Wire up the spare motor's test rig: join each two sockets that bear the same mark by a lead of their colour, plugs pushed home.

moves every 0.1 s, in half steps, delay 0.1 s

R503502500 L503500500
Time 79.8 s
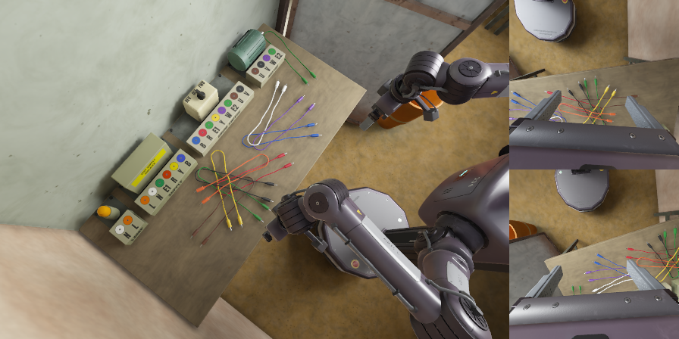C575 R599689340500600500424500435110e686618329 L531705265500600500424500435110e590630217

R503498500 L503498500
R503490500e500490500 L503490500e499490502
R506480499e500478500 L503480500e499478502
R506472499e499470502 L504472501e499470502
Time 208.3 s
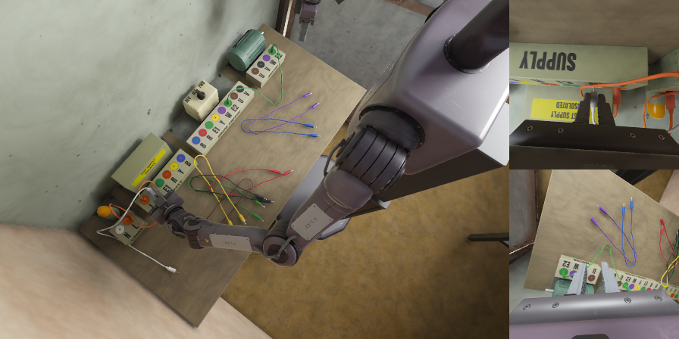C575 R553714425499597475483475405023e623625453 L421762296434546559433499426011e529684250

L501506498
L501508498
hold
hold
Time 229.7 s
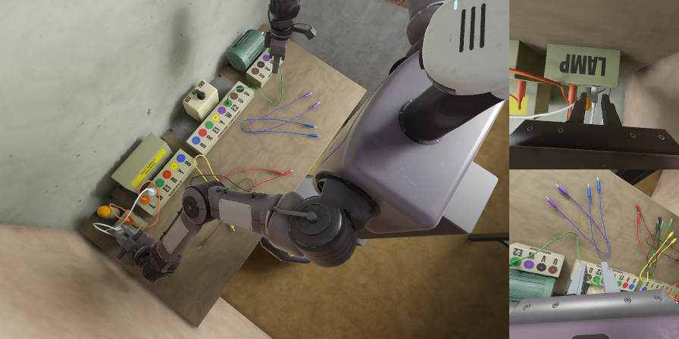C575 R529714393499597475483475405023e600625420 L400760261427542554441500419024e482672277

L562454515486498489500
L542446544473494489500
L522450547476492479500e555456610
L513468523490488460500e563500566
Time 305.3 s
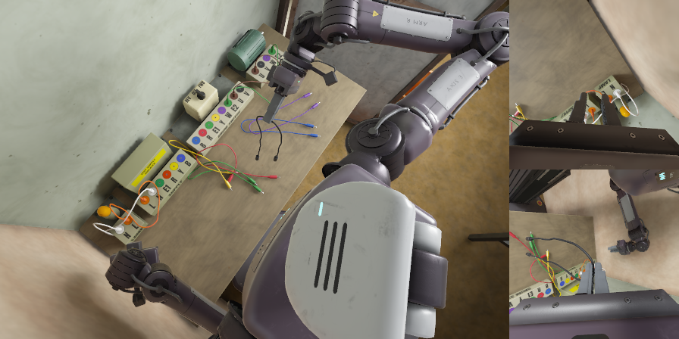C575 R522666324463561430462421452002e621612340 L431724243483598512403485483023e511700190

R576554523503496487500
R566566525508498489500
R552578527514500491500
R540586530519502495500
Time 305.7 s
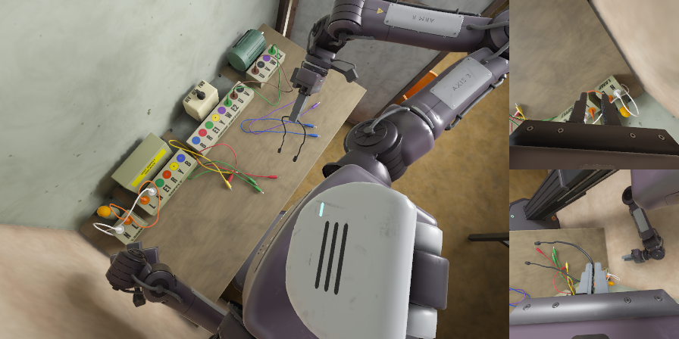C575 R538679330470566431456426449002e621606337 L431724243483598512403485483023e511700189

R532590534522502497500
R526590538527502498500
R521588539528502499500
R518586542529504502500
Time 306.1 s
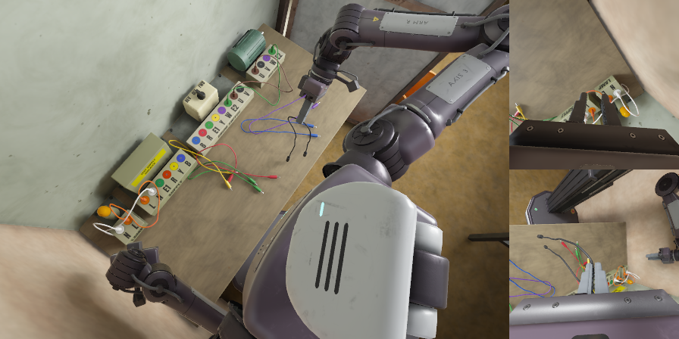C575 R545699338470577444454437438002e620606339 L431724243483598512403485483023e511700189

R516586545530502503500
R514584548530500503500
R512582550529498505500
R513580553529496505500
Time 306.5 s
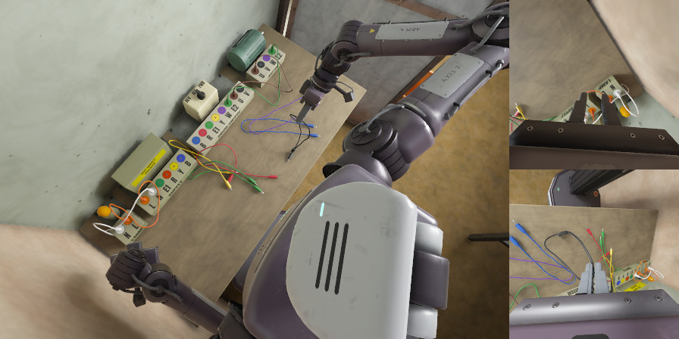C575 R548718349468587462455451426002e618609342 L431724243483598512403485483023e511700189

R512578554529494505500
R512576557528490506500
R513574558526486505500
R512574560526484505500
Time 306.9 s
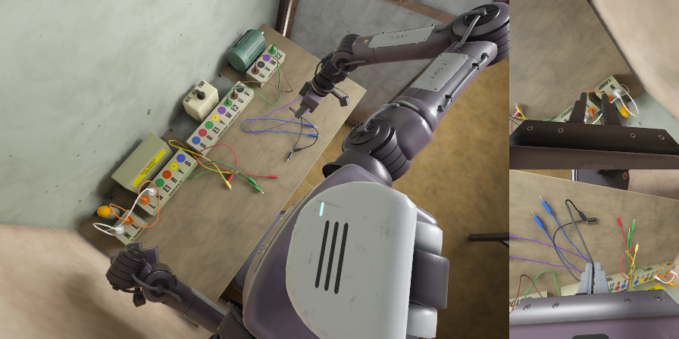C575 R550735362466592479462466414002e614616347 L431724243483598512403485483023e511700189

R511572561526484505500
R511570561525482504500
R513568563524482501500
R514568564523482500500
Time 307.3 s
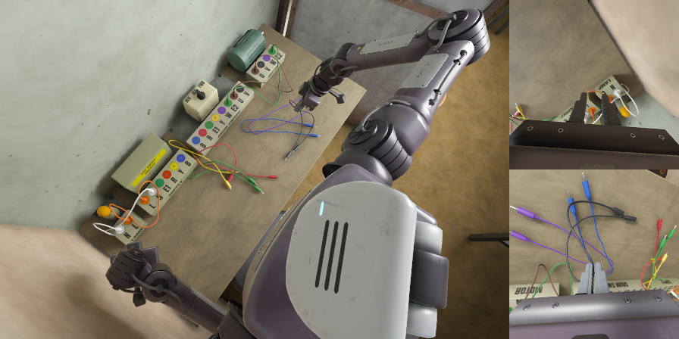C575 R553751376465593491475482405002e610626352 L431724243483598512403485483023e511700189

R514568564518486496500
R514566564514490495500
R514566561512494494500
R513562555509496494500
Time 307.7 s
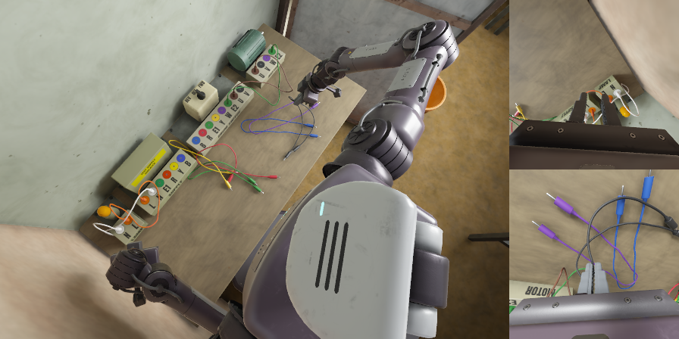C575 R556766391467595499485494401002e603640355 L431724243483598512403485483023e511700189

R511550541509498494500
R508534526506498495521
R503518512
R500504503
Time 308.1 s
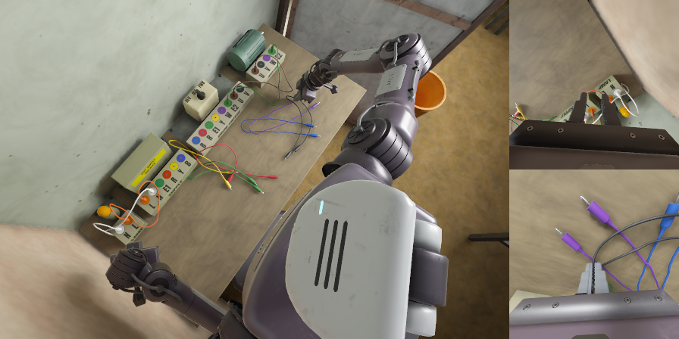C575 R558776400471596504487500401002e597648356 L431724243483598512403485483023e511700189

R501500498
hold
hold
R500498497
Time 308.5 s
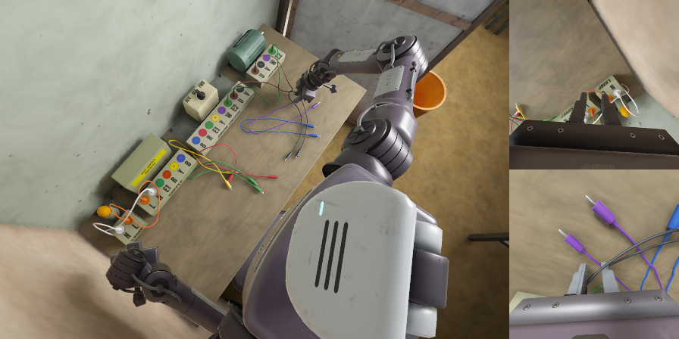C575 R558776400471596504487500401023e597648356 L431724243483598512403485483023e511700189

R500486497
R499470494
R496450489
R491434483502500501503
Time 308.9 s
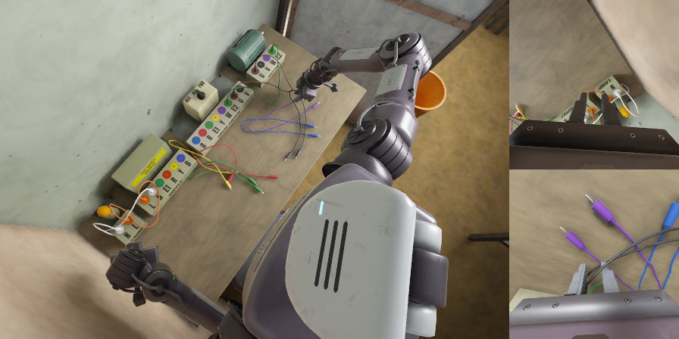C575 R558771399471596504487500401023e601642356 L431724243483598512403485483023e511700189

R487426475
R484424468500500500506
R481422465
R481424463
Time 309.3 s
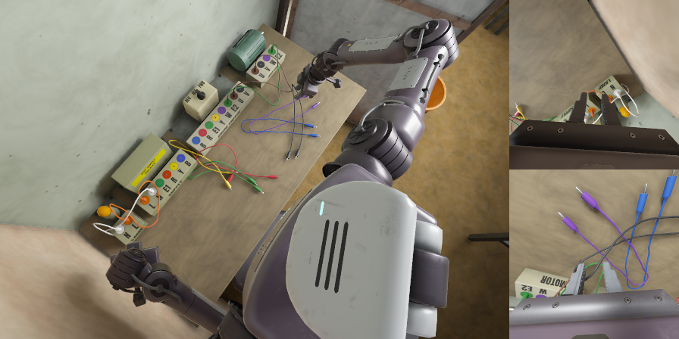C575 R554754394471596505487501401029e608629353 L431724243483598512403485483023e511700189

R478426463
R478430460e529460475
R478432460e528466473
R479438461e520466477
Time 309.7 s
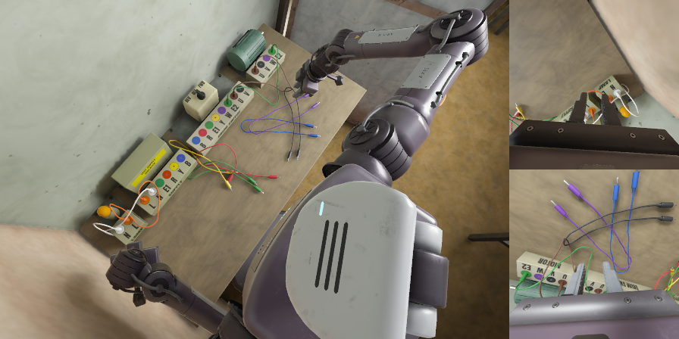C575 R549738386471596505487501401029e614619348 L431724243483598512403485483023e511700189

R486456469e512476484
R489472479
R493486490
hold
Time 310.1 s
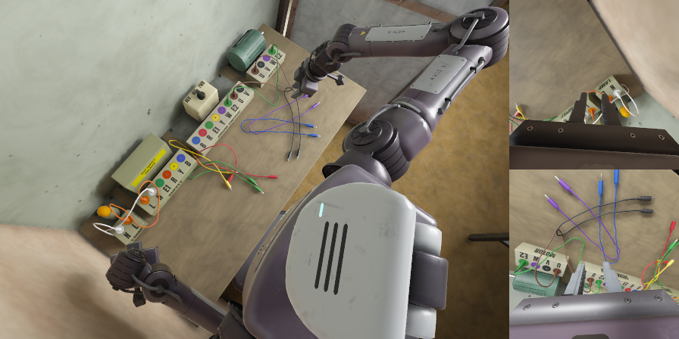C575 R546728380471596505487501401029e616615345 L431724243483598512403485483023e511701189

hold
R504506495496506499500
R504512491490514497500
R503520492483524492500
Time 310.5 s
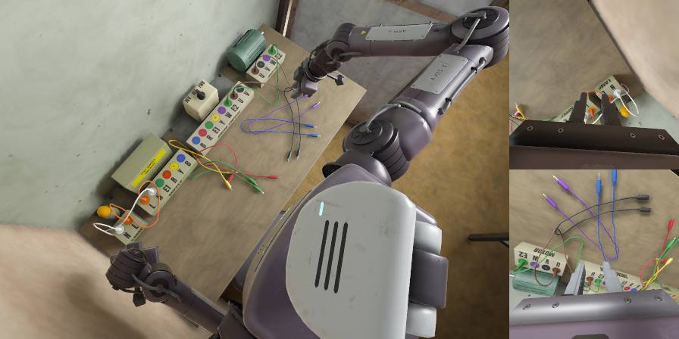C575 R547729380472596503484498401029e616616346 L431724243483598512403485483023e511701189

R502526494478532489500
R503532492477540485500
R504534488473544482500
R509536479472548481500
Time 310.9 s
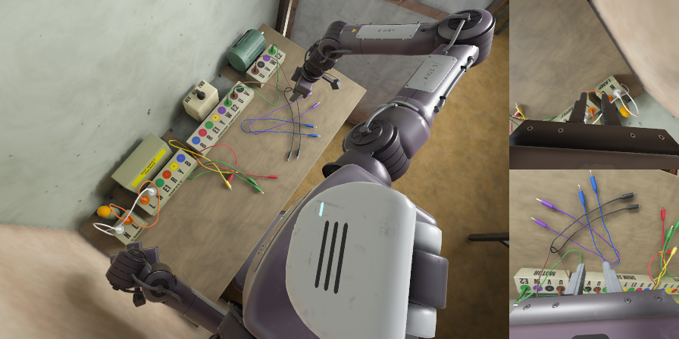C575 R547735378480598493457485411029e610624351 L431724243483598512403485483023e511701189

R513538470473548482500
R518538461474548485500
R519538452474550485500
R522538449475550483500
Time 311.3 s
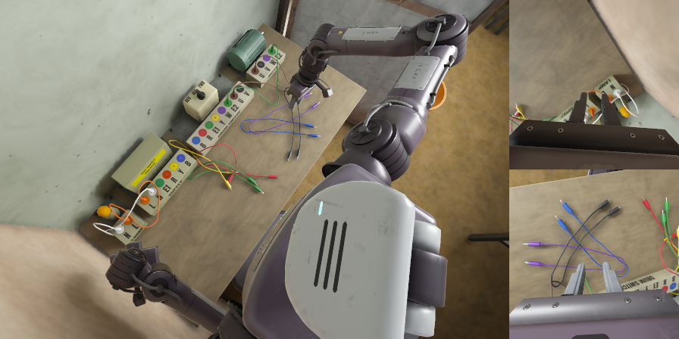C575 R550743371487597478426476438029e606630354 L431724243483598512403485483023e511701189

R523538447475550483500
R523536447477548485500
R527534448478550483500
R528532451481550483500
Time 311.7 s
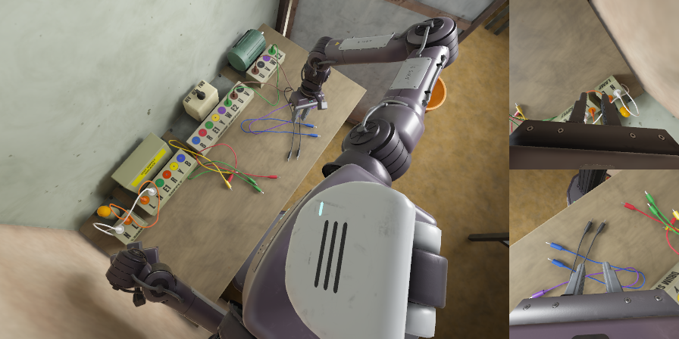C575 R555752360489593464406479475029e605633355 L431724243483598512403485483023e511701189

R528532453482550481500
R521532463482544481500
R515534474485534481500
R510532480488524483500
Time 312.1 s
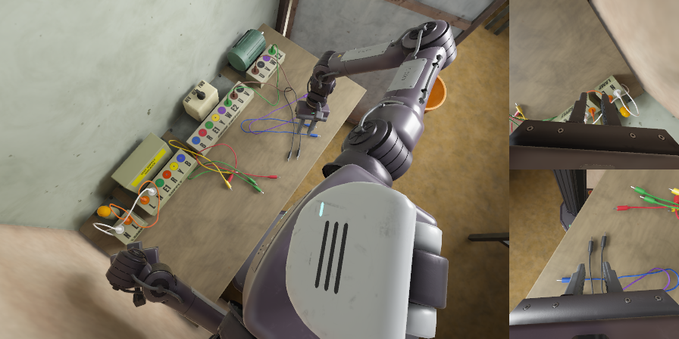C575 R561759351487588455401492512029e604637355 L431724243483598512403485483023e511701189

R505522486491516488500
R502512494
R501504498500502500500
hold
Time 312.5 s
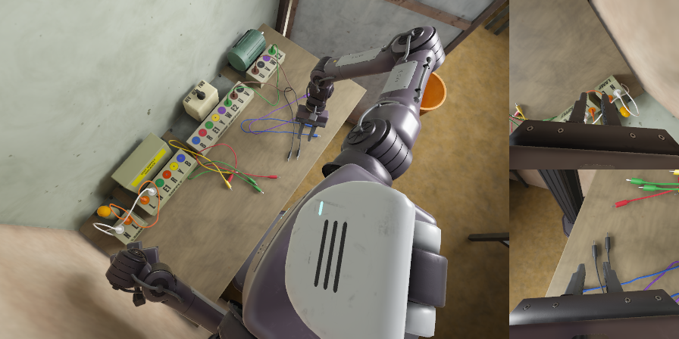C575 R562763349489587452403500522029e602640355 L431724243483598512403485483023e511701189

R501500498500500500500
R500502497
R498502496
R498508489
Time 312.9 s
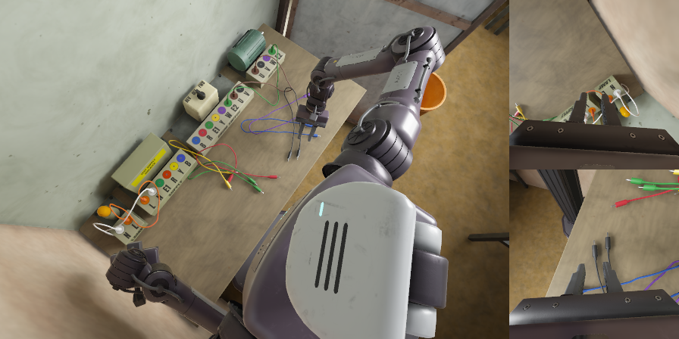C575 R562763349489587451403500523029e602640355 L431724243483598512403485483023e511701189

R496516479
R493530470
R491540463
R491544463
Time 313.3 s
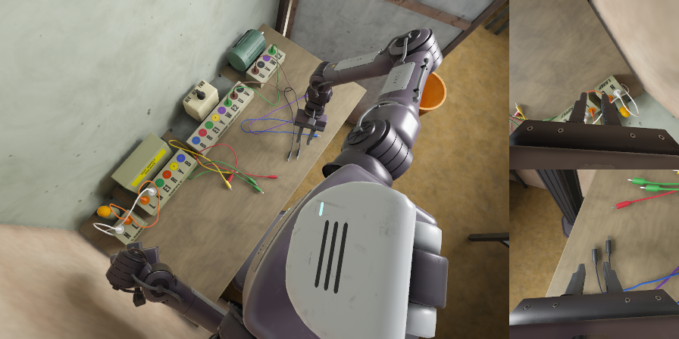C575 R560768344489587451403500523029e601644355 L431724243483598512403485483023e511701189

R492546471e482528501
R496538482e484522501
R498526493e490516500
R501514496
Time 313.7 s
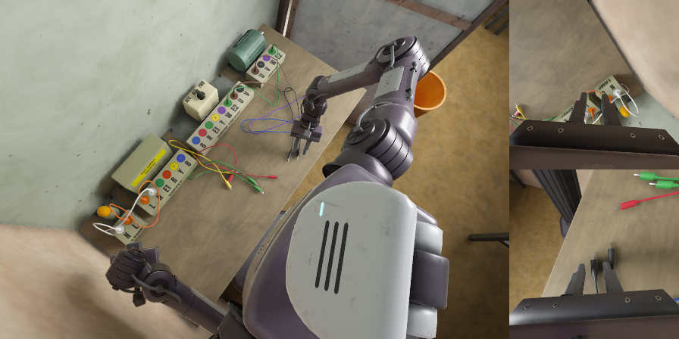C575 R559776339489587451403500523029e597650355 L431724243483598512403485483023e511700189

R500504497
hold
R501502498500500500470
hold
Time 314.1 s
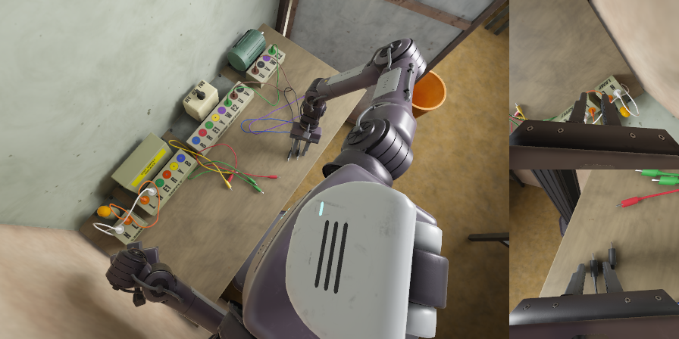C575 R559777339489587451403500523029e597650355 L431724243483598512403485483023e511700189

hold
hold
hold
hold
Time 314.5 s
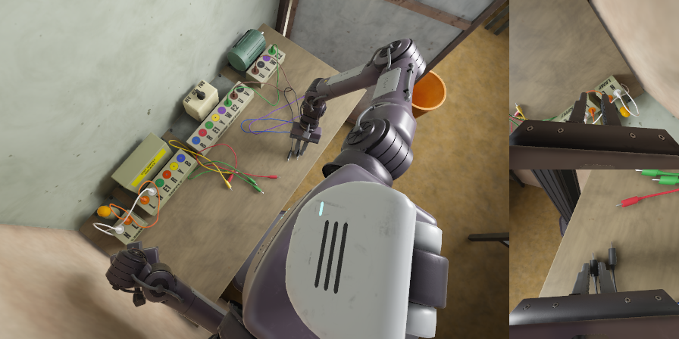C575 R559778339489587451403500523012e597650355 L431724243483598512403485483023e511700189

hold
hold
R500484500502500501500
R499466504503498502500
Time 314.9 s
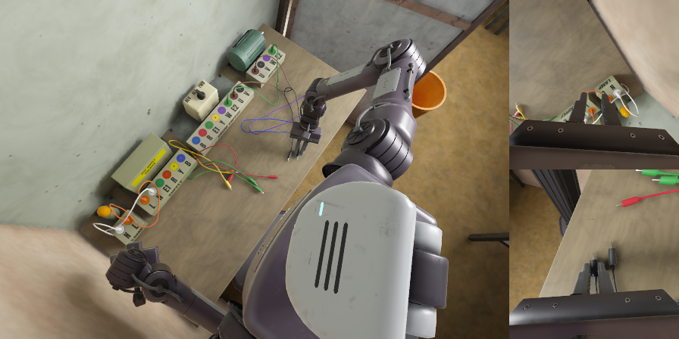C575 R559777339489587451403500523012e598649355 L431724243483598512403485483023e511700189

R495446514511496506500
R488432529520494510500
R483432552529490517500
R478440571537484521500
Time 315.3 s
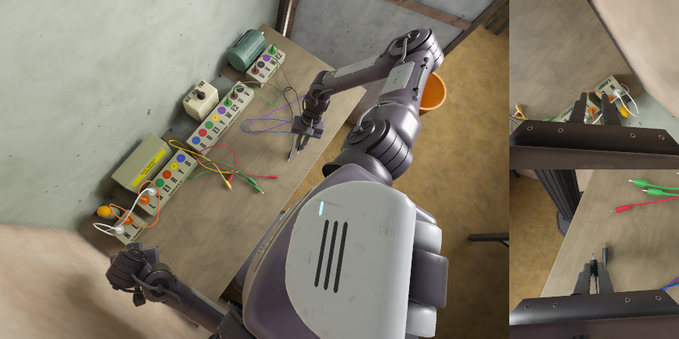C575 R557764345485591461402492518012e605635354 L431724243483598512403485483023e511700189

R474452583543482520500
R474462586545480517500
R476468587547478514500
R476472587549478512500
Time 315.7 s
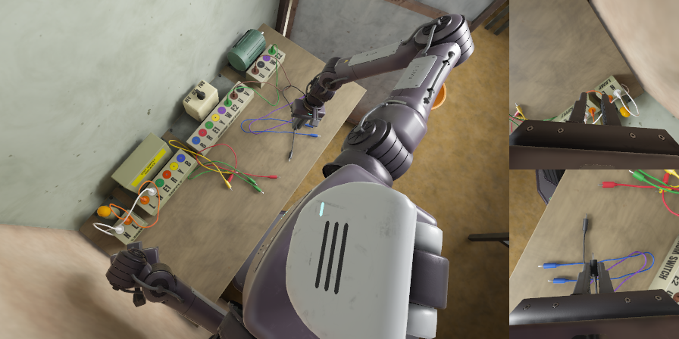C575 R551754364475596489403475498012e610626352 L431724243483598512403485483023e511700189

R477476586551478509500
R476478585552478507500
R476480587551480506500
R475484589551480506500
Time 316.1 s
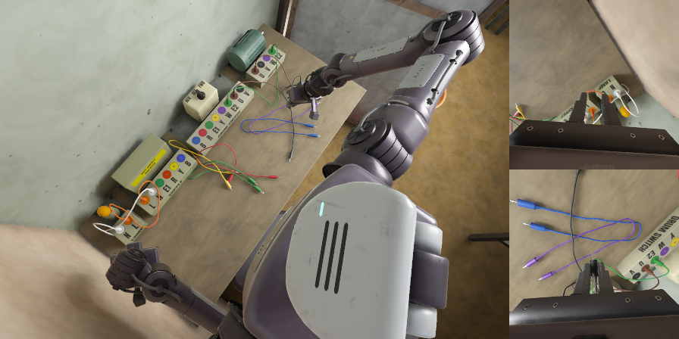C575 R545748383468592522408475471012e610624351 L431724243483598512403485483023e511700189

R472488592551482509500
R468490594550484510500
R463496595549484512500
R456502594547486514500
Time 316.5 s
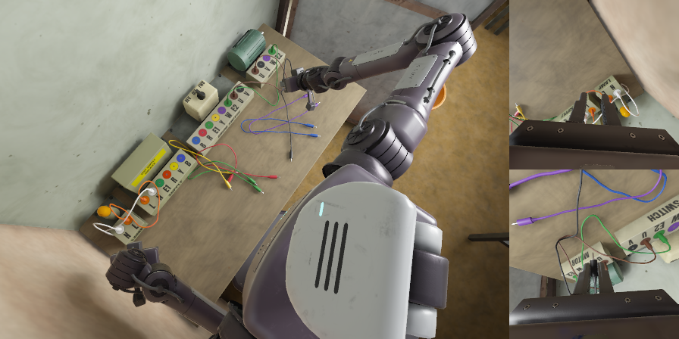C575 R539745405457576549414484451012e607632353 L431724243483598512403485483023e511700189

R448508594543490510500
R442516592539492505500e447582513
R443530578530494503500
R449540560522498501500
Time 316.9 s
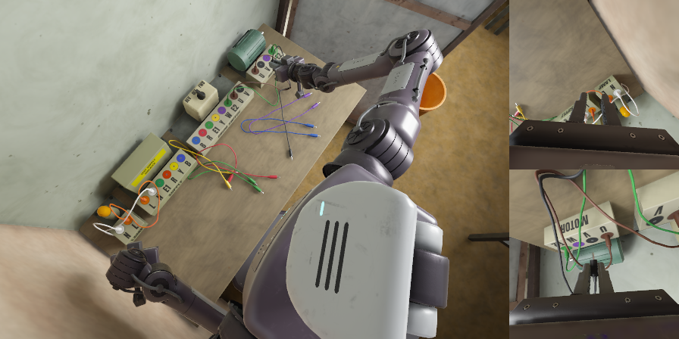C575 R527747426449555566420496441012e596649356 L431724243483598512403485483023e511700189

R467542533510500500500
R482536514504500501500
R493522502
R498508496
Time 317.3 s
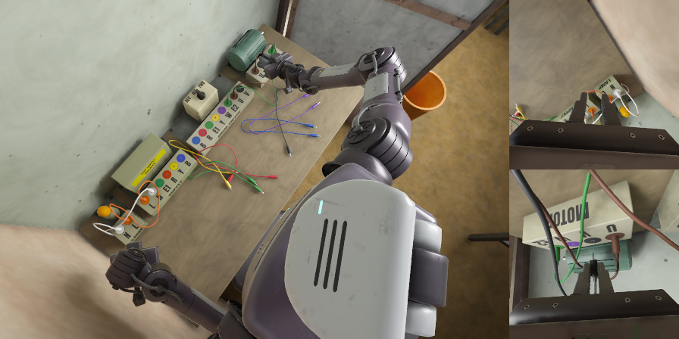C575 R521756433448550570420500440012e589660355 L431724243483598512403485483023e511700189

hold
hold
hold
hold
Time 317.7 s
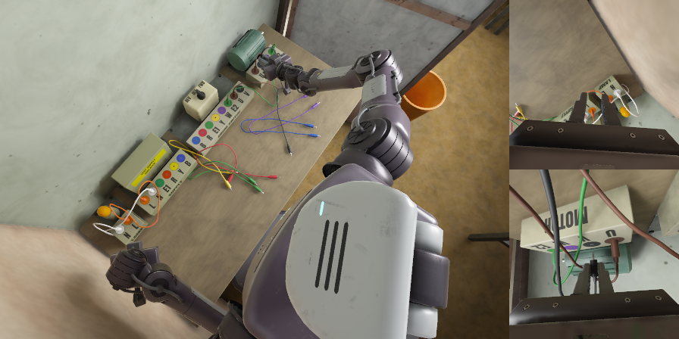C575 R521756433448550570420500440012e589660355 L431724243483598512403485483023e511700189

hold
hold
hold
hold
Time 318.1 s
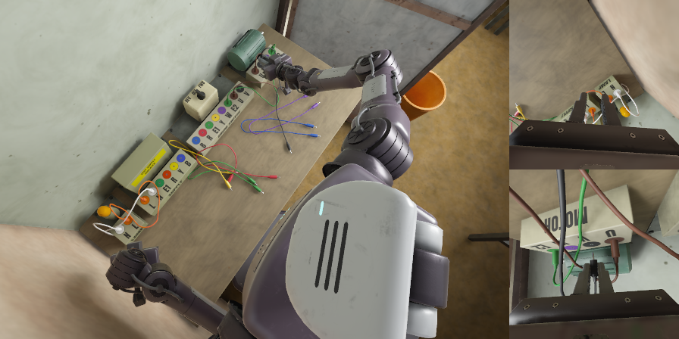C575 R521756433448550570420500440012e589660355 L431724243483598512403485483023e511700189

hold
hold
hold
hold
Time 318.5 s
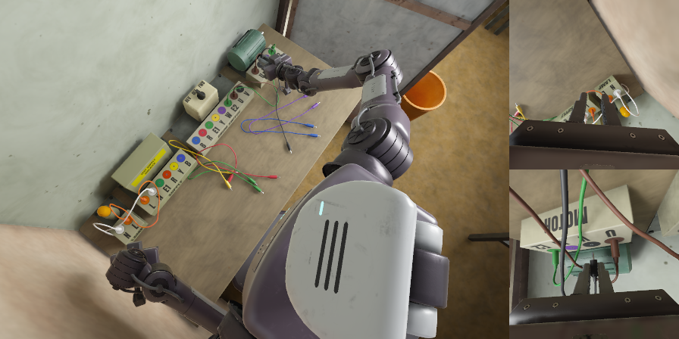C575 R521756433448550570420500440012e589660355 L431724243483598512403485483023e511700189

hold
R501506498
R503514500
R501516498
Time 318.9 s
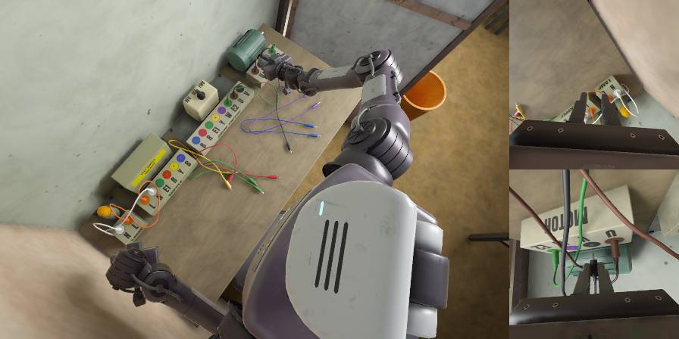C575 R521757433448550570420500440012e588661354 L431724243483598512403485483023e511700189

R498514499
R500512500
R501512498
R502514497
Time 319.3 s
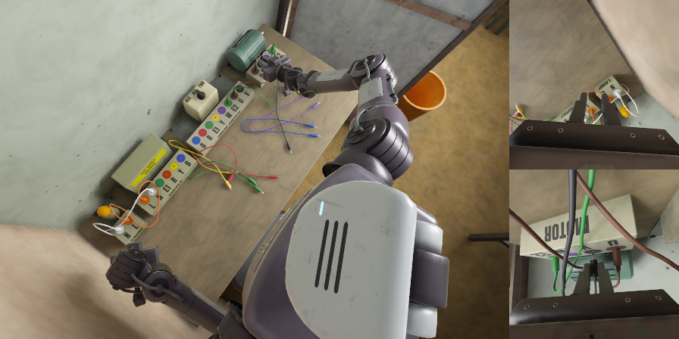C575 R521760433448550569420500440012e586664353 L431724243483598512403485483023e511700189

R502516497
R502520497
R502520497
R504522495
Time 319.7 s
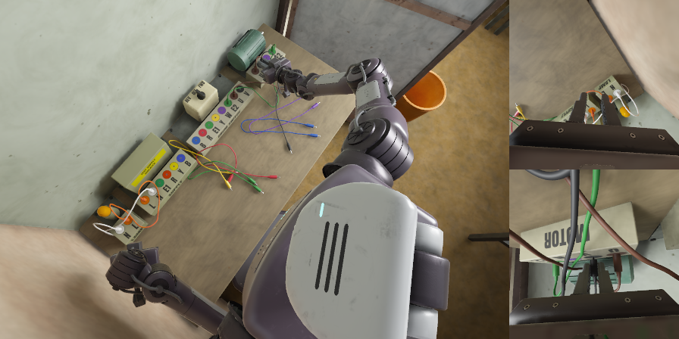C575 R521762433448549570420500440012e584666352 L431724243483598512403485483023e511700189

R504526495
hold
hold
R502512497
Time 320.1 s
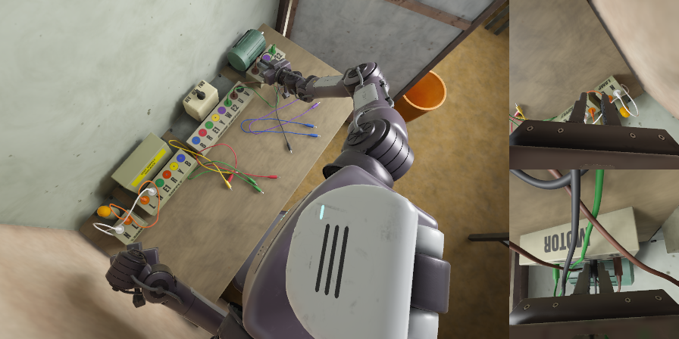C575 R521763433447548571420500440012e583668352 L431724243483598512403485483023e511700189

R502504497
R501500498
R501496498
hold
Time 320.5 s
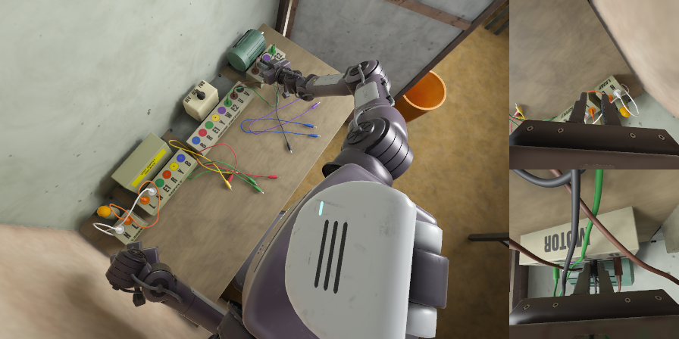C575 R521763433448549570420500440012e585666352 L431724244483598512403485483023e511700189

hold
R501496498502500501512
hold
hold
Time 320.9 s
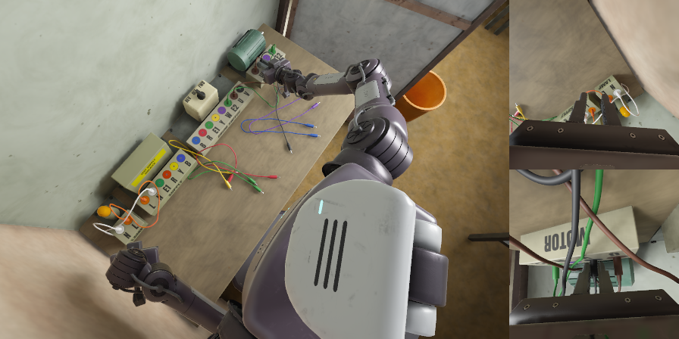C575 R521763433448550569420500440012e584666352 L431724243483598512403485483023e511700189

hold
hold
hold
R501502496
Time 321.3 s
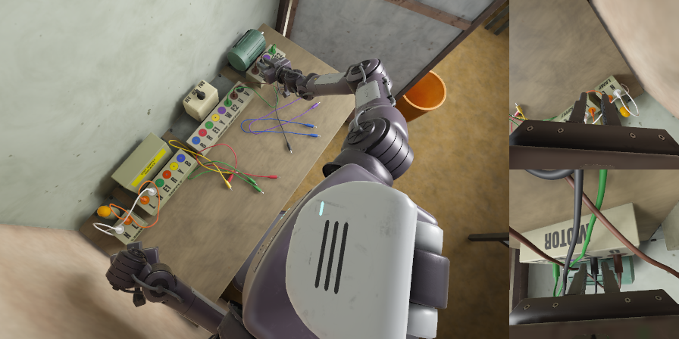C575 R521762433448549570420500440023e585666352 L431724243483598512403485483023e511700189

R508492486498500499500
R519480472497500500500
R529466452492502501500e549438515
R537458435482504504500
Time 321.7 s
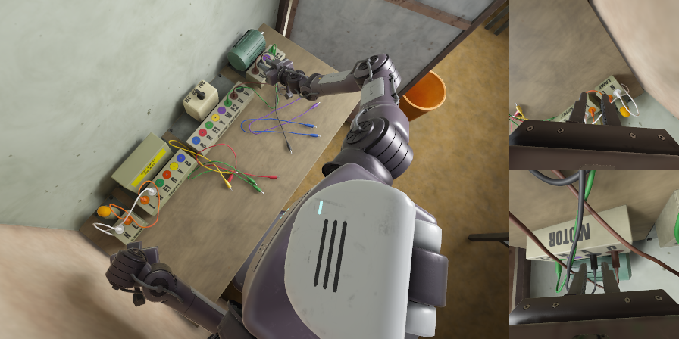C575 R524758427448552568420498441024e592658354 L431724243483598512403485483023e511700189

R542458429472510517500
R545464428466518532500
R543468434462520539500
R539470439461520538500
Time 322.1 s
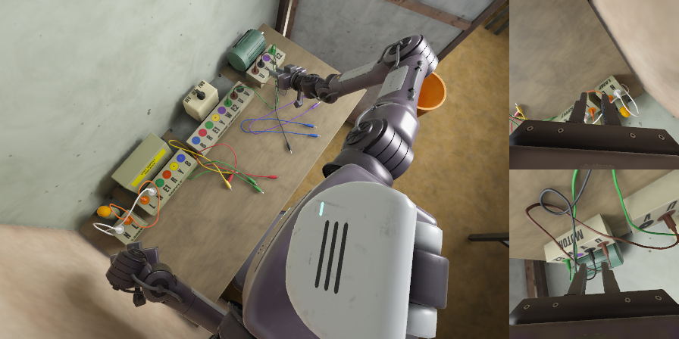C575 R534749412445557561417468454024e603643354 L431724243483598512403485483023e511700189

R538474441459522537500
R537476438456522534500
R538480431453518525500
R538482424452512514500
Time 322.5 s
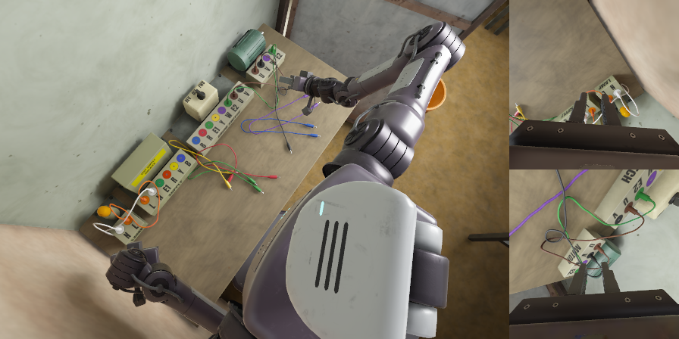C575 R543744399440562550423438484024e609631353 L431724243483598512403485483023e511700189

R529488419451500495500
R522496416453486479500
R512504421460474470500
R507510428464466465500
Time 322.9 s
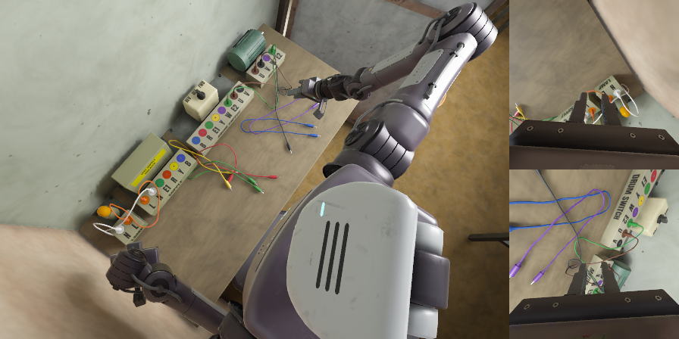C575 R548742381446582521416445499024e611617350 L431724243483598512403485483023e511700189

R505514431463464466500
R503518430461470468506
R505530428457486470500
R505542428455504470500
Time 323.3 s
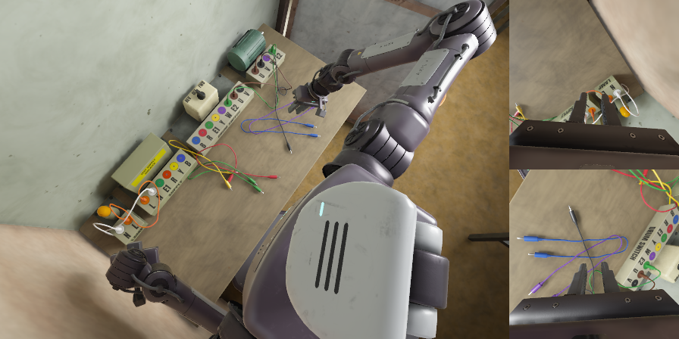C575 R549747366467593486406466495024e610620352 L431724243483598512403485483023e511700189

R504552435459522471500
R505554444465534473500
R511548446468532476500
R514540448469522479500
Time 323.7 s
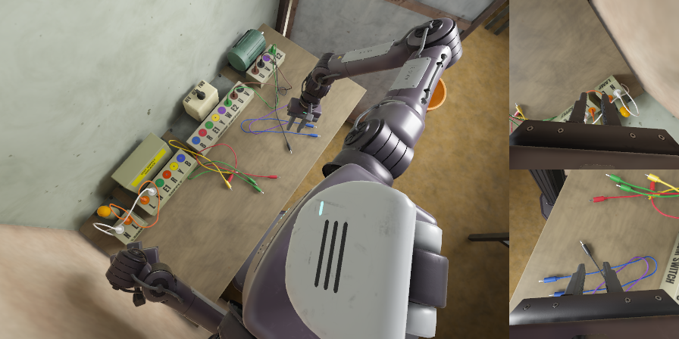C575 R551758353480591464403488522030e606636354 L431724243483598512403485483023e511700189

R513532460475512483500
R508524473483506489500
R503512487491504496500
hold
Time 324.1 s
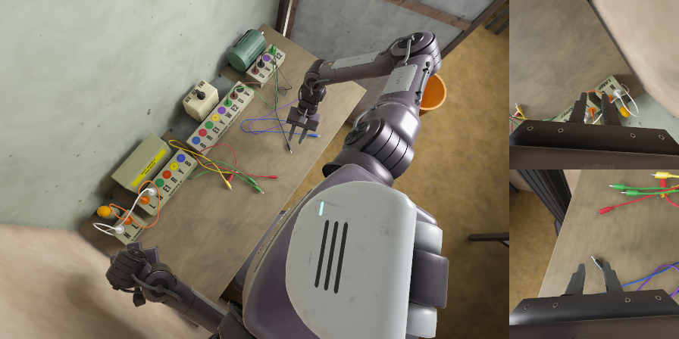C575 R552763346485587452405500530030e602644355 L431724243483598512403485483023e511700189

hold
R496494489505494504500
R487484480508488506500
R480480467513480510500
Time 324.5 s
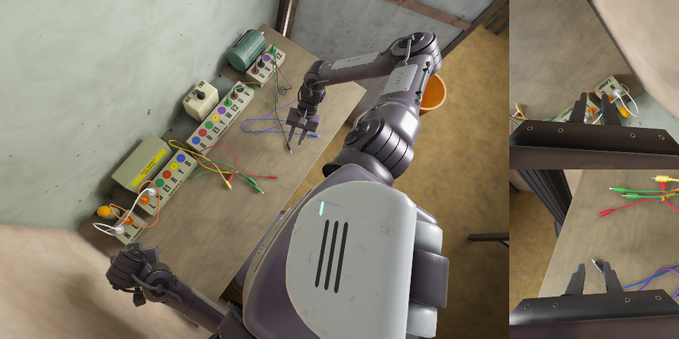C575 R551761345485587454403497526030e603642354 L431724243483598512403485483023e511700189

R474478458518470516500
R472478451524462521500
R468482446529458522500
R460486450532458517500
